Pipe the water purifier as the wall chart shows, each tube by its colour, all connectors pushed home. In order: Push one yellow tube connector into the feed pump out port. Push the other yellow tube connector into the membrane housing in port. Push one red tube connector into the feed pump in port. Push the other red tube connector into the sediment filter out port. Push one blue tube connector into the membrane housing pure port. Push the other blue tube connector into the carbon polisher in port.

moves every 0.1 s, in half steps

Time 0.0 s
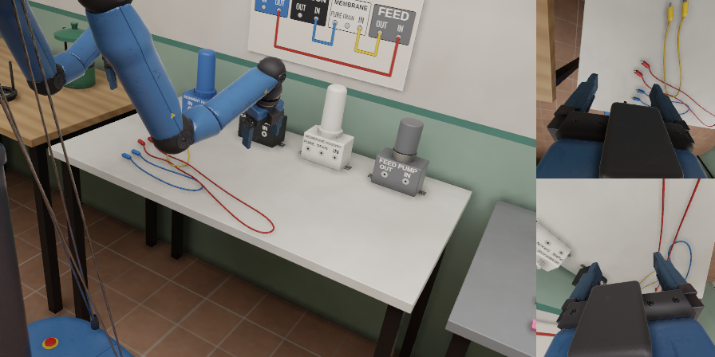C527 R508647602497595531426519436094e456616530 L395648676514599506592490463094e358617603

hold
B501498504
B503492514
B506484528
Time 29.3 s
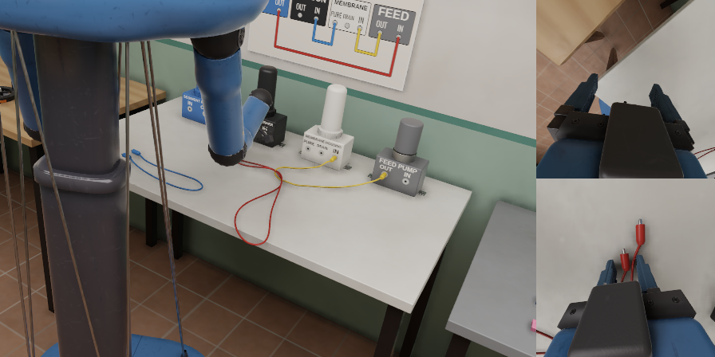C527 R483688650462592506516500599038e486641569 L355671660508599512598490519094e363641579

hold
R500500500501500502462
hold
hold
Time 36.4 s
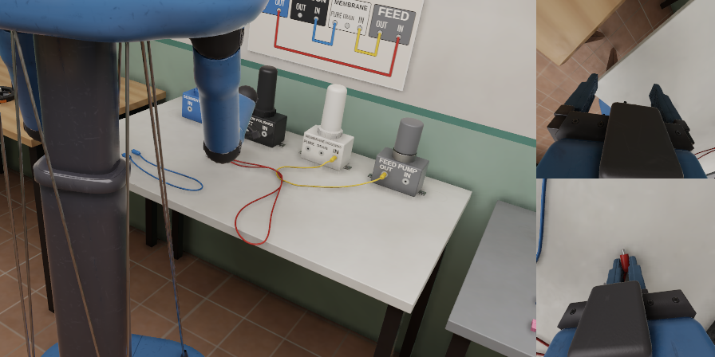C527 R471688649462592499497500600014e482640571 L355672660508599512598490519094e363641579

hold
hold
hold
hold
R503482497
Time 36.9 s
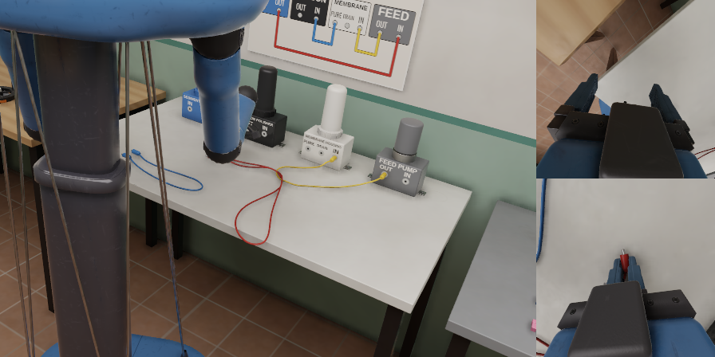C527 R471688649462592499497500600013e482640571 L355672660508599512598490519094e363641579

R512464496500502500500
R535448490502516493500
R562442481502530486500
R580452472502538483500
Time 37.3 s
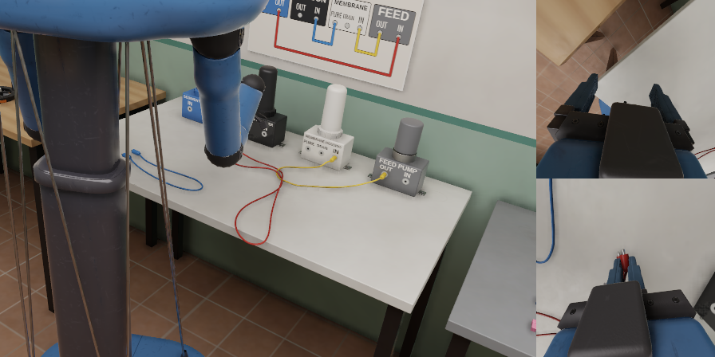C527 R479678647467594504509499600013e484641568 L355672660508599512598490519094e363641579

R592466467503542485500
R595476465504542486500
R596482464504542486500
R598488462504542489500
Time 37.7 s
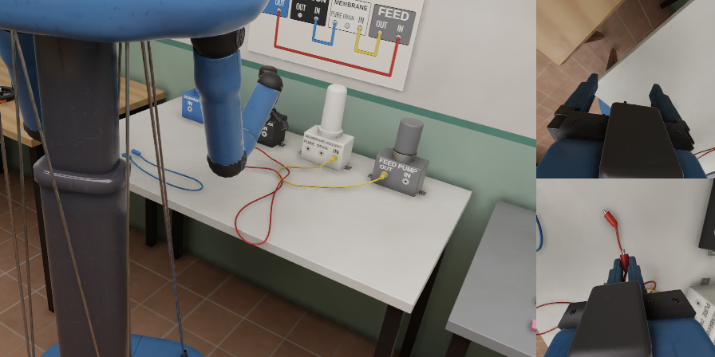C527 R502672638482597517543492590013e486644560 L355672660508599512598490519094e363641579

R598492462505542491500
R598494462507542492500
R597496461507542492500
R597496461506540495500
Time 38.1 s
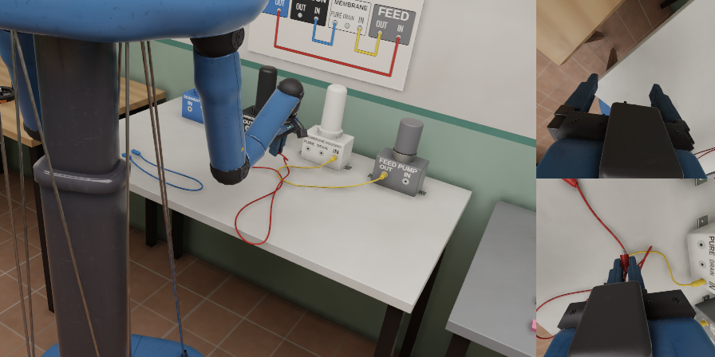C527 R524670630494596526568485571013e488646553 L355671660508599512598489519094e363641579

R595496462507540497500
R596496464506542498500
R597498461507542499500
R597500461508540501500
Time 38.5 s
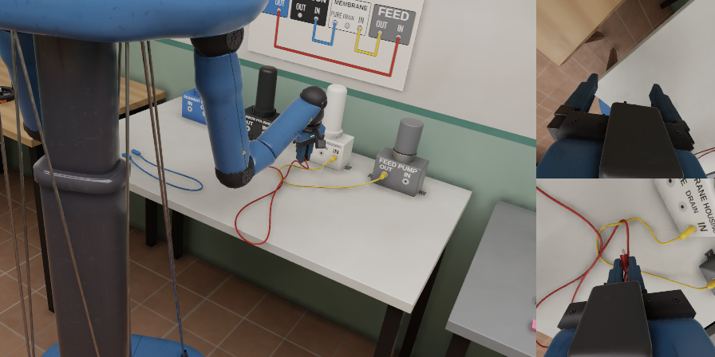C527 R542670622502595531585482549013e492646550 L355672660508599512598489519094e363641579

R597500461507540502500
R596500464507540502500
R596502464507538502500
R596504464507538505500
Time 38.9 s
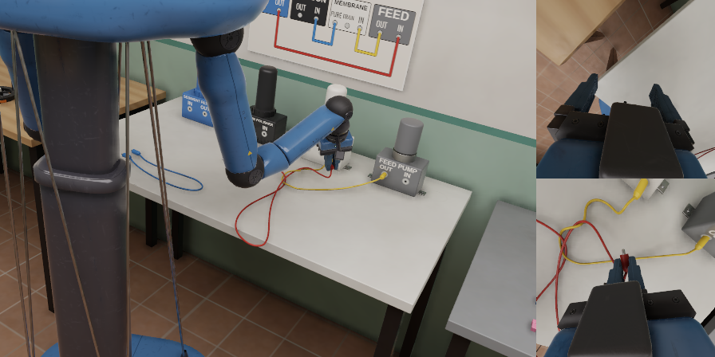C527 R567670613510593535597483517013e498645549 L355672660508599512598489519094e363641579

R596504464507540505500
R596504464505540506500
R596506466506538508500
R597508471506538508500
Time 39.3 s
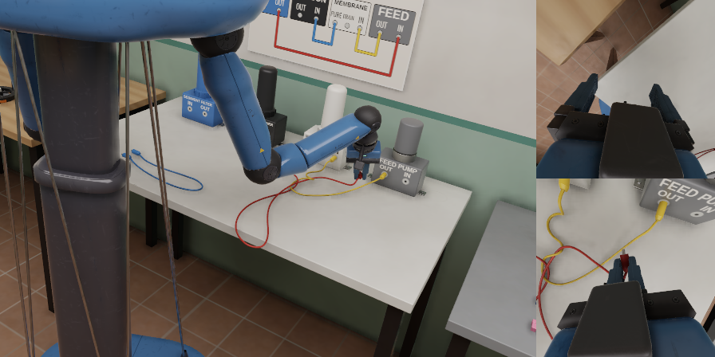C527 R588672605515592536599489487013e509641550 L355671660508599512598489519094e363641579

R598510475505538509500
R598514485505538509500
R597520496505538509500
R585522516502534509500
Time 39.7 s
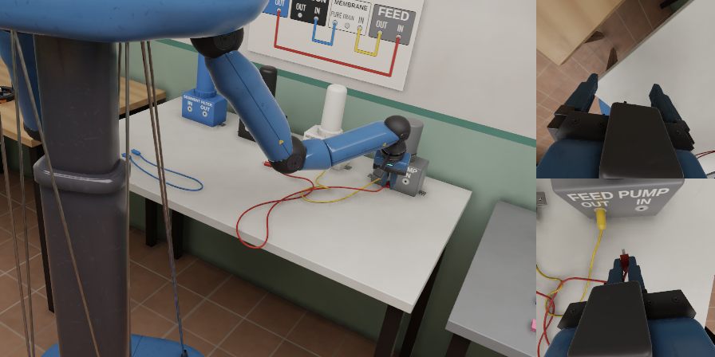C527 R610676603518592535591498459013e524633552 L355671660508599513598490519094e363641579

R568522533501528507500
R543516535501518504500
R520506528
R505500516
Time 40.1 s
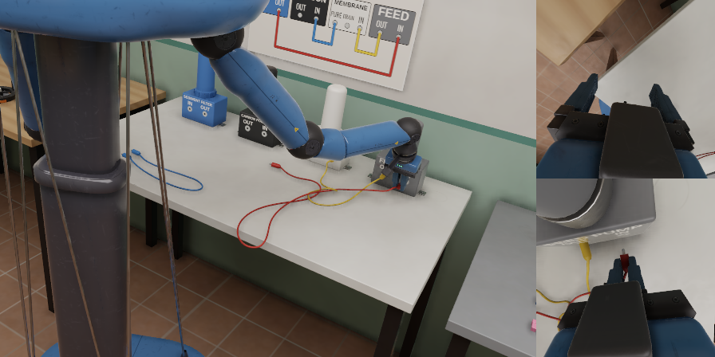C527 R618679609519593533586501449013e533625558 L355672660508599512598490519094e363641579

hold
hold
hold
hold
hold
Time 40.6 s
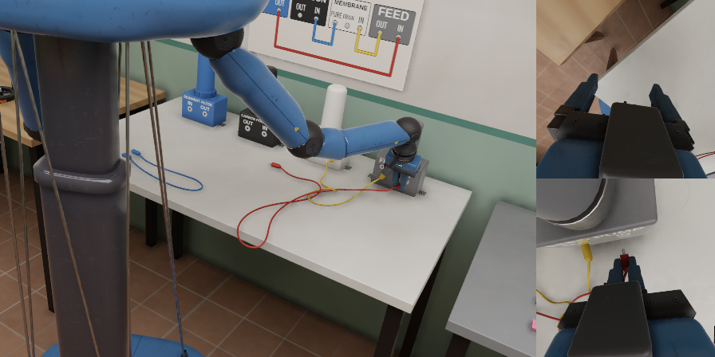C527 R618679610519592533586500449013e533624558 L355671660508599512598490519094e363641579

hold
hold
R511502504
R519504511
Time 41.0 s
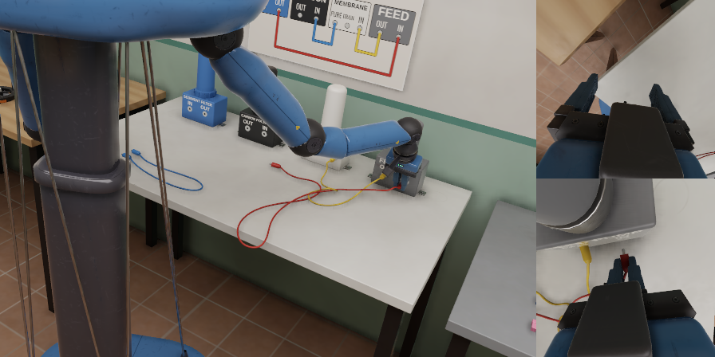C527 R619679610519592533586500450013e534623559 L355671660508599512598490519094e363641579

R518502513
R514500517
R509498518
R508496517
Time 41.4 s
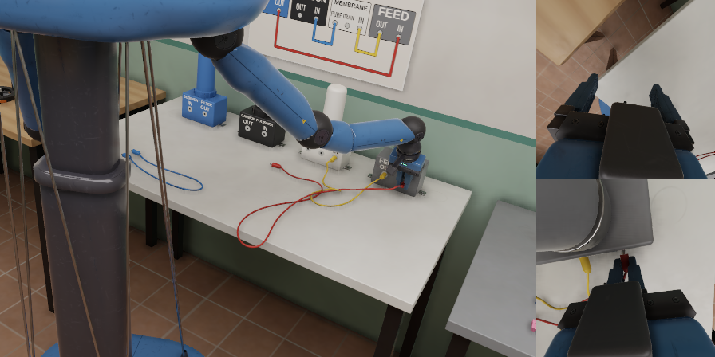C527 R622679613518593533586501449013e538619561 L355671660508599512598490519094e363641579

R509498518
R512500518500500497500
R512500518
R512498518
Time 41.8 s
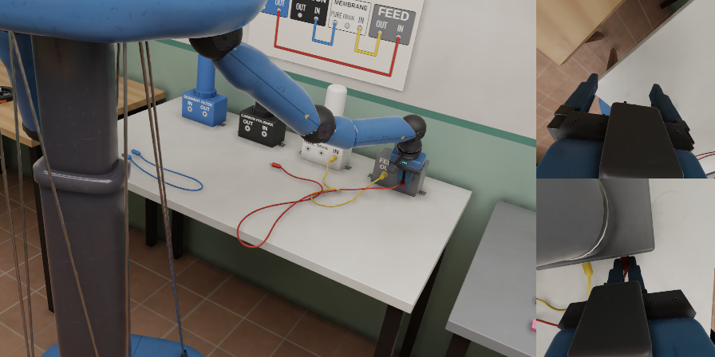C527 R623679615518593532586500450013e540616563 L355671660508599513598489519094e363641579

hold
R510500512
hold
hold
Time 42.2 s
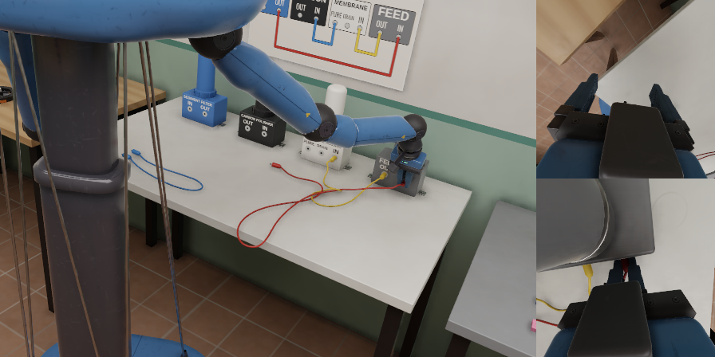C527 R623679615518593531586500450013e541615563 L355671660508599513598489519094e363641579

hold
hold
R504500505
R499500496
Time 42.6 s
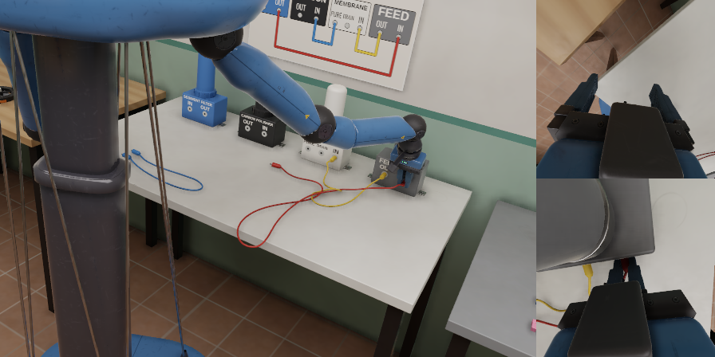C527 R623679615519593532586500450013e540616563 L355671660508599513598490519094e363641579

R498500494
hold
hold
hold
